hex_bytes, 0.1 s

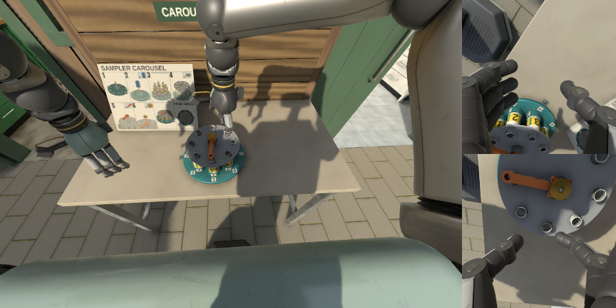R -20 372 385, 0 100 1, -31 -1 95, 37, tips 0 -28 145, 23 98 133, 0 27 147, -23 100 131. L -356 394 259, -1 100 0, -59 0 80, 52, tips 0 36 145, 23 -34 147, 0 -34 146, -23 -34 146. Base. Camera 587, 0 81 58, 100 0 0

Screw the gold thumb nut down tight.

71C7487B58068087DAB47800800800800800800800800800800800800800800800800800800963800800800800800800800800800800800800800800800
